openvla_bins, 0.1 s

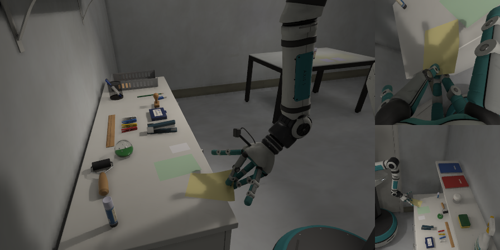R 137 175 683, -69 71 15, 67 54 51, 1, tips 0 -7 150, 113 -37 129, 6 7 151, -6 8 152, -113 -36 129. Camera 1309, -3 -88 -48

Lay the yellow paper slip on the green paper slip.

126 122 124 127 128 129 0 128 131 127 127 128 129 127 127 128 127 129 128 129 128 129
